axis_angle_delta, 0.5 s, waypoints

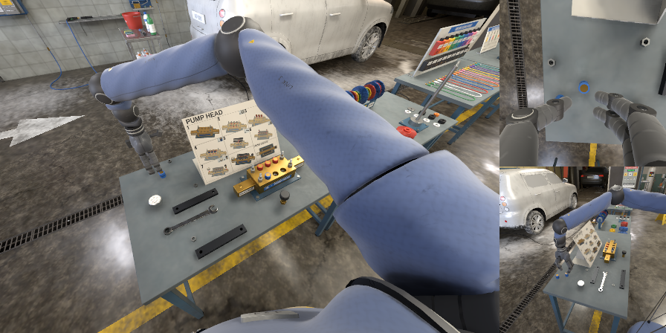R 814 236 86, 0 0 -100, -96 -28 0, 38, tips 0 -31 177, 15 30 179, -15 29 178. Base. Head -15 46. Camera 136 -22 696, 67 -18 -72, -26 -97 0

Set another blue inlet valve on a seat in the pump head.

position: 0.4 -1.6 -3.9; rotation: -0.29 -0.96 0.02 0.5; gripper: 3.8; thumb: 0.0 0.0 0.0; index: 0.0 0.0 0.0; middle: 0.0 0.0 0.0
base: 0.0 0.0 0.0
